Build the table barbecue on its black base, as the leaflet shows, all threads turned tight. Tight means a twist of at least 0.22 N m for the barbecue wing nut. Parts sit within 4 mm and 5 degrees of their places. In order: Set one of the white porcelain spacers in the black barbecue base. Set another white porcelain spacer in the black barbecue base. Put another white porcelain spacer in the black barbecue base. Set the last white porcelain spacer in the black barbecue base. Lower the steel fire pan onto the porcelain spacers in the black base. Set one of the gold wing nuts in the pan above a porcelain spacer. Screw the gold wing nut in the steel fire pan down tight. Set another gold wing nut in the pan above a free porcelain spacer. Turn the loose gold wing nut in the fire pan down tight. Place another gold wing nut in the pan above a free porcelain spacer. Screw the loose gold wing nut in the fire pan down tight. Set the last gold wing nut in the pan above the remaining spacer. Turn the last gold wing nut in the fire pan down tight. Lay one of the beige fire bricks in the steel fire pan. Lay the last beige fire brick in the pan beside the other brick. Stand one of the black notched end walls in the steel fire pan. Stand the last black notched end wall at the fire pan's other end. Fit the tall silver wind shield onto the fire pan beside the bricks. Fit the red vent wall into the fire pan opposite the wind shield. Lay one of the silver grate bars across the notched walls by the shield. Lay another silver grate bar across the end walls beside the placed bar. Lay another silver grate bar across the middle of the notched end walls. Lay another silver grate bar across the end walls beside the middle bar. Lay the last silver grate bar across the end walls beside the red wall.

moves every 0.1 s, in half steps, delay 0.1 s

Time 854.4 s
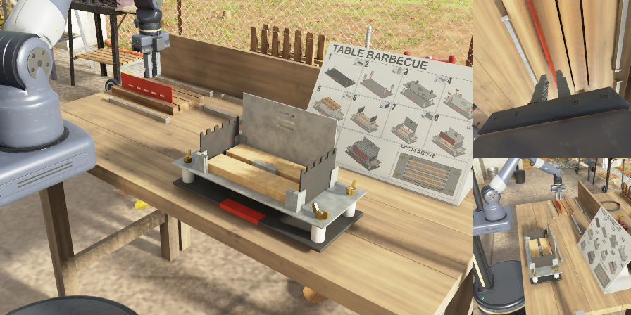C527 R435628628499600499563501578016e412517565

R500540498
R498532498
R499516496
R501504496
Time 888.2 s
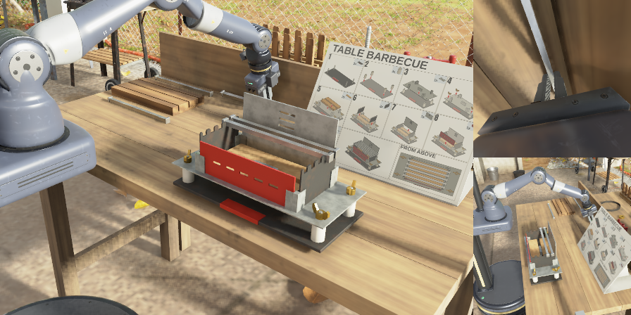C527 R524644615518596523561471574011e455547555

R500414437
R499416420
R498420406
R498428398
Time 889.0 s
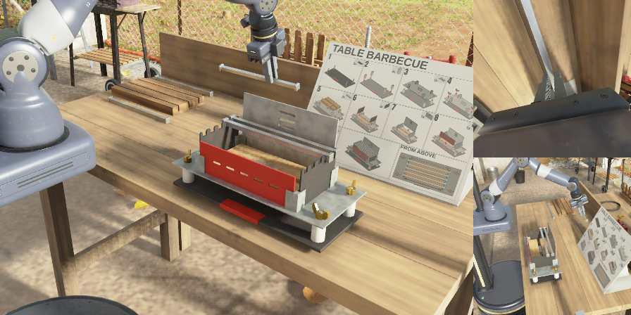C527 R524612580518596523561471574011e447515531

R499452382498500502500
R499456382
R499462382
R499464380
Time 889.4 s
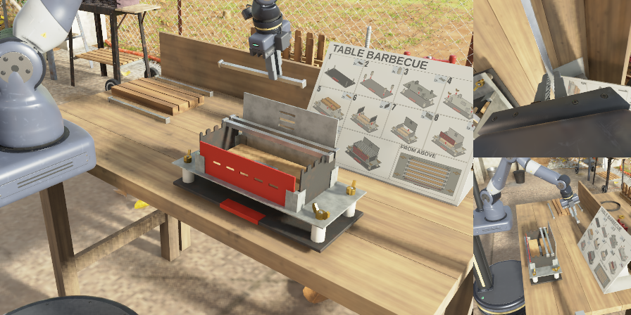C527 R525602554517596522561472574011e442506518

R497468377
R499472380
R499478378
R499482378498500502500
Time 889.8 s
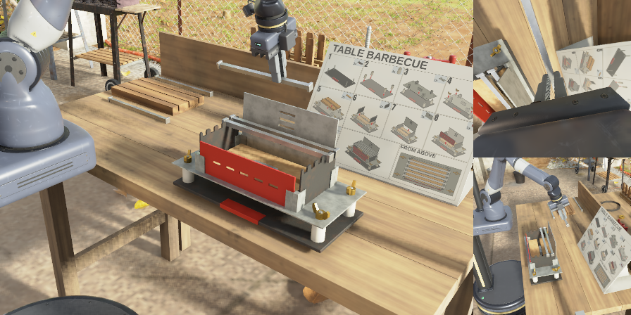C527 R525595527517596522561472574011e438502506

R498488375
R499494380
R498504384500502502500
R500514396
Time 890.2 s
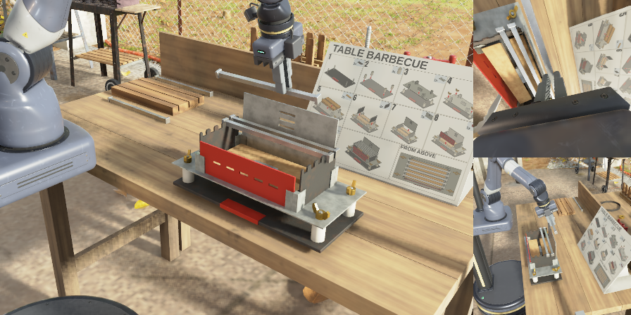C527 R525593503517596522561473575011e438502496

R499524412
R498532428
R498542447
R499548465
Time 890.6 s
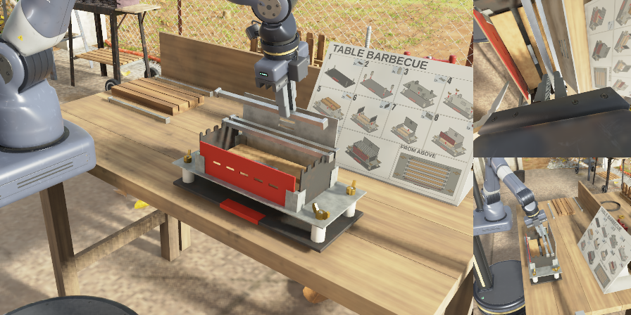C527 R526598480516596521561473574011e441505487

R500546482
R501538496
R500520500
R498504502
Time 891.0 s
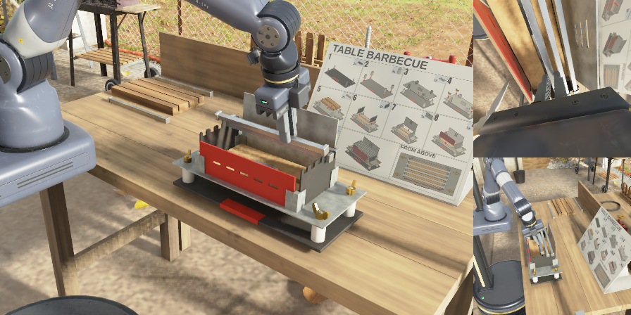C527 R526608475516596521562473574011e446509484

hold
hold
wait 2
R497498504
hold
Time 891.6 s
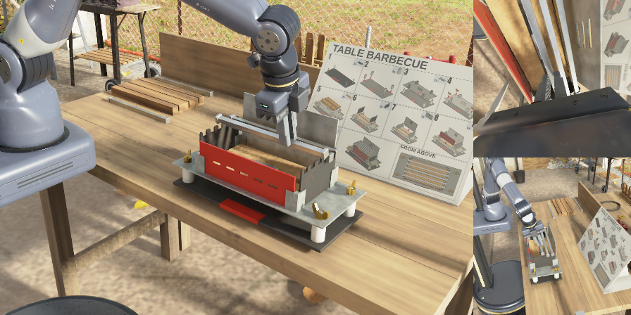C527 R526609475516596521562473574011e446510484

hold
R498496502
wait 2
R498494502500500502500
R497494504
R497504504
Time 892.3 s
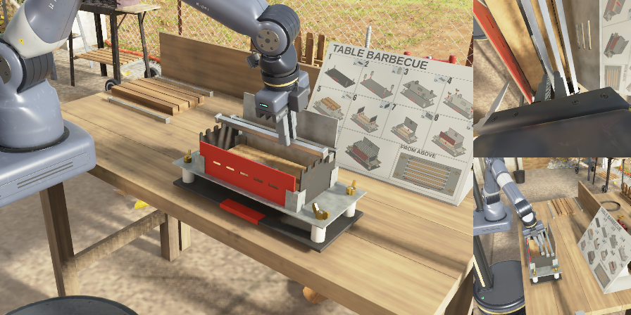C527 R526609475516596521562473574011e446509484

R496514501
R498512500
R498506500502500502500
R496502497498500502500
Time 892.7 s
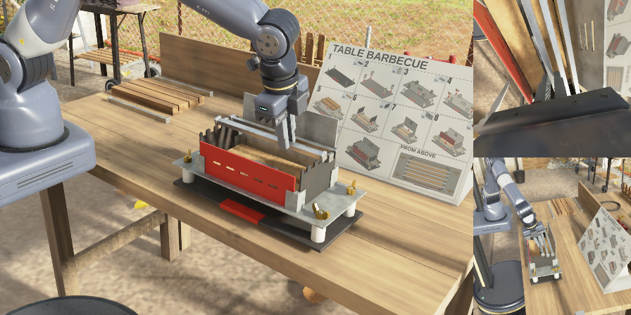C527 R526611476515597521562474574011e447510484

R496502497495498503500
R498504500488498510500
R498506502480500517500
R499506504476500520500
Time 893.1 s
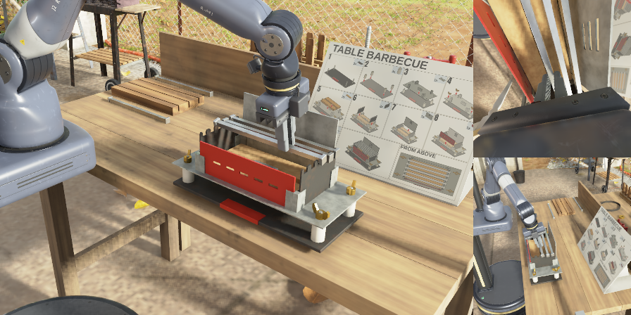C527 R525613475511598517562480576011e448511485

R500506502476500520500
R500502502486500511500
hold
hold
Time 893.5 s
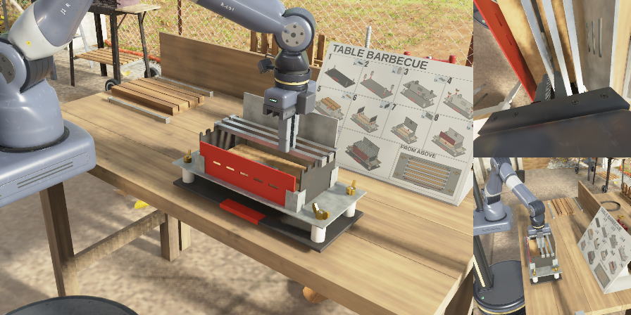C527 R526614475499600501563500577011e452514489

R498490502502500498500
R498480502505500497500
R500474500516500489500
R500476500527500479500
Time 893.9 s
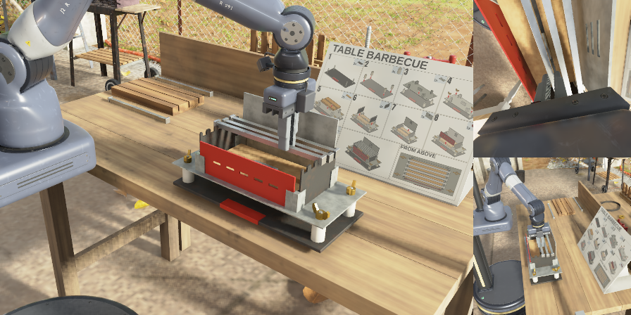C527 R525612476500600502563498577011e451513489

R498482500527502479500
R498486500519502485500
R498492500510500492500
hold
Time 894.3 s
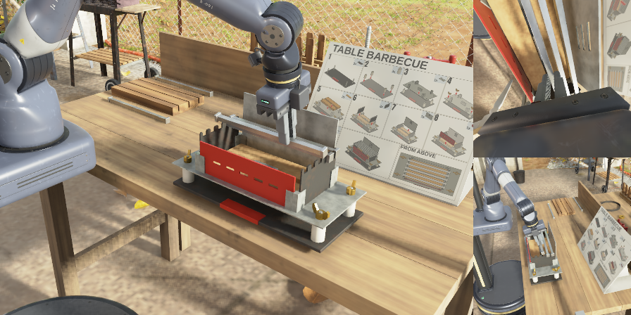C527 R526609476514597519562476575011e446510484

hold
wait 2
R498508502502500502500
R497518504
R500516502502500500500
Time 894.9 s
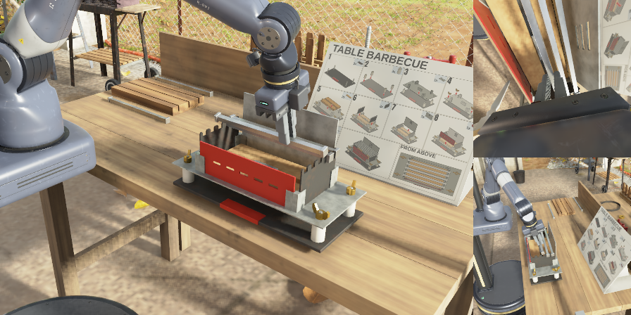C527 R526609475516597520562474575011e446510484

R498506502502500500500
R496502499500500502500
R496502497495500503500
R498504500488500510500
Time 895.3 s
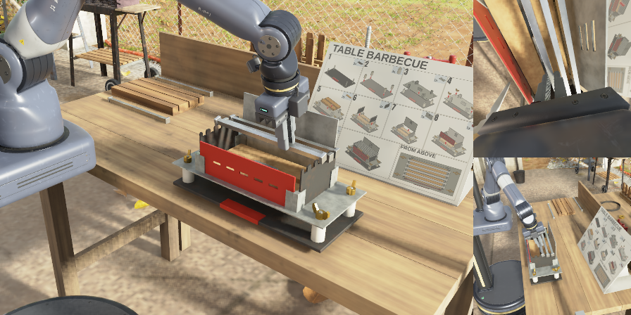C527 R525612475514597521562475574011e447511484

R498508500479498516500
R500508502476500520500
R502506502476502518500
R500504502486500511500
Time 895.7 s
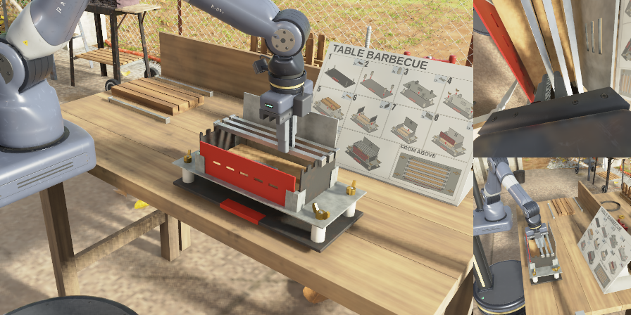C527 R525614475504600508563492577011e451513487

hold
hold
R498492502502500498500
R498480502507500497500
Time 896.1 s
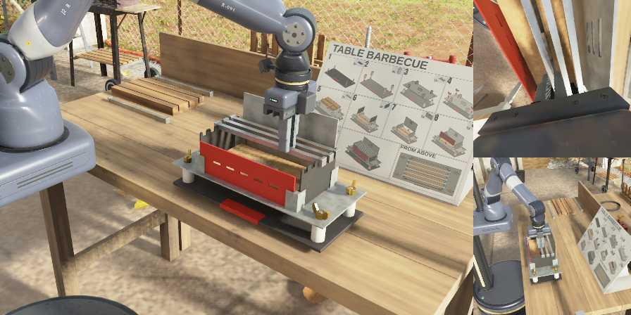C527 R526614475498600501563500577011e453515489

R500474502517500487500
R500476502527502479500
R498482500526502481500
R498488498519500485500
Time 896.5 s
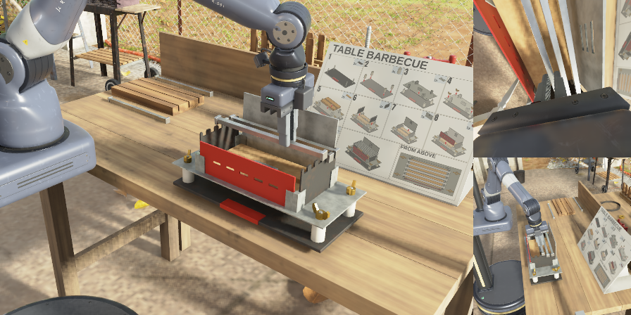C527 R526610476508599513563486576011e448511486

R500494500510500492500
hold
R498496502
hold
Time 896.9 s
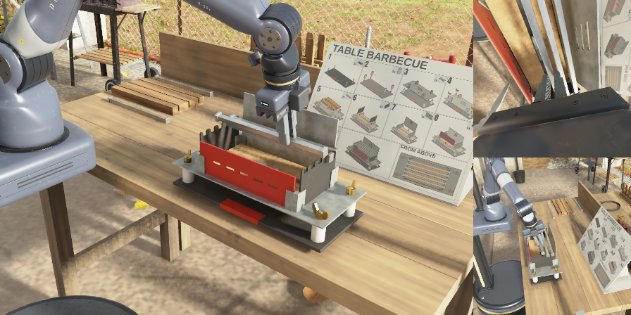C527 R526609476515597521562474574011e446510484

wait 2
R498508500
R498516500500500498500
R498514502
R498506502
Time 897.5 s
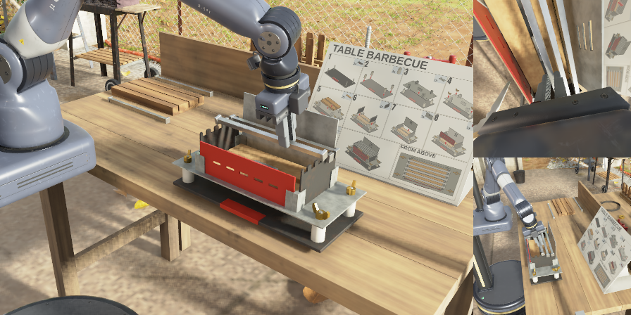C527 R526611475515597521562474574011e447510484

R498502498498500502500
R496502497495500503500
R496504499488498510500
R498508502479498516500
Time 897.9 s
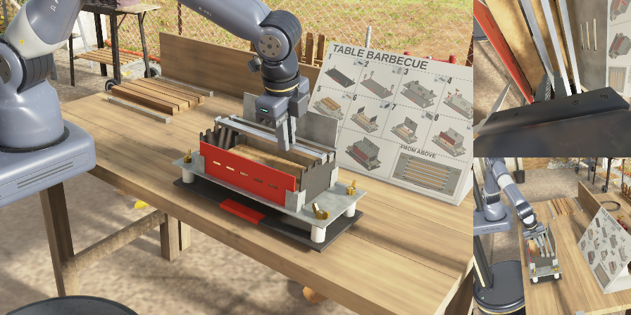C527 R526612475514597520562476574011e447511484

R499508504476500520500
R502506502476500518500
R502504500486502511500
hold
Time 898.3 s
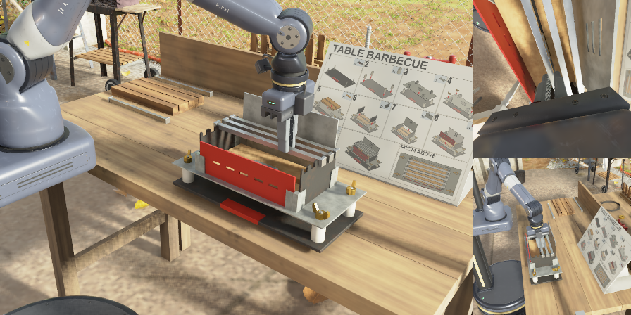C527 R525614475502600505563494577011e452514488

hold
hold
R498492502502500498500
R498480502507500495500
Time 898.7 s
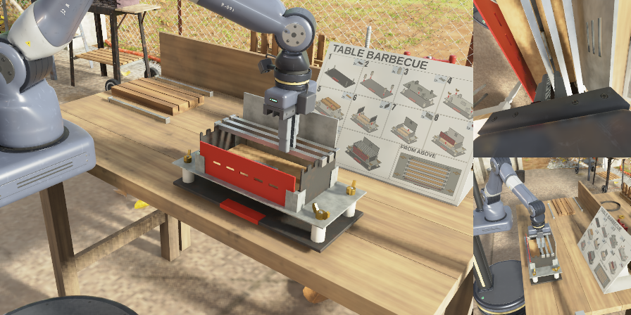C527 R526614475499600501564500577011e453515489

R500474502517500487500
R500476502526500481500
R498482500526502481500
R498488500520502483500
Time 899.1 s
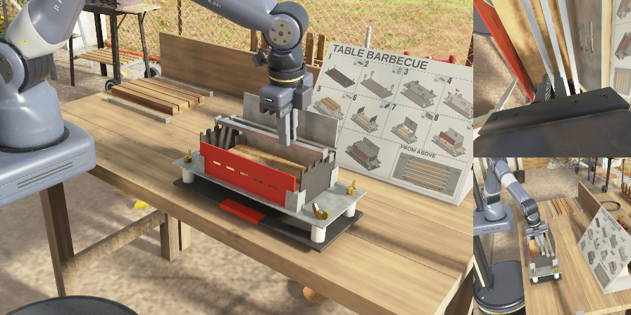C527 R526610476510598515563482576011e448511486

R498494502510500492500
hold
R498496500502500500500
hold
